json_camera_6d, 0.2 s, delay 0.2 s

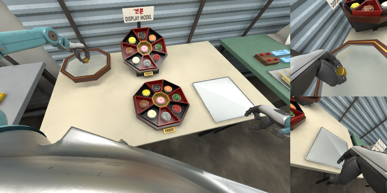R 473 109 457, 0 53 85, 24 -82 52, 29, tips 15 16 125, 15 77 126, 7 44 74. L -391 -243 661, 0 54 84, -29 81 -52, 25, tips 15 -26 124, 22 -67 126, 3 -66 125. Base. Head 17 57. Camera 528, 0 -54 -84
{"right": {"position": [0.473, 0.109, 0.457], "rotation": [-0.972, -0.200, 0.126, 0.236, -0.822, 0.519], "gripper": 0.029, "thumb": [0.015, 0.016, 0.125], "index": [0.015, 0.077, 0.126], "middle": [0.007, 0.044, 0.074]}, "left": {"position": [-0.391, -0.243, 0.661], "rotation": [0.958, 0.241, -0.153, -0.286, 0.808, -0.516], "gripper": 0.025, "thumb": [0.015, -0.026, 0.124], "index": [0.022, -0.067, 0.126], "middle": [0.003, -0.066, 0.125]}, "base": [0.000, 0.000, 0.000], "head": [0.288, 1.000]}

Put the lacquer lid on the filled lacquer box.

{"right": {"position": [0.473, 0.109, 0.456], "rotation": [-0.972, -0.200, 0.126, 0.236, -0.822, 0.519], "gripper": 0.028, "thumb": [0.015, 0.016, 0.125], "index": [0.015, 0.077, 0.126], "middle": [0.007, 0.044, 0.073]}, "left": {"position": [-0.337, -0.188, 0.612], "rotation": [0.958, 0.241, -0.155, -0.286, 0.807, -0.516], "gripper": 0.010, "thumb": [0.018, -0.051, 0.116], "index": [0.021, -0.050, 0.120], "middle": [0.004, -0.058, 0.122]}, "base": [0.000, 0.000, 0.000], "head": [0.288, 1.000]}
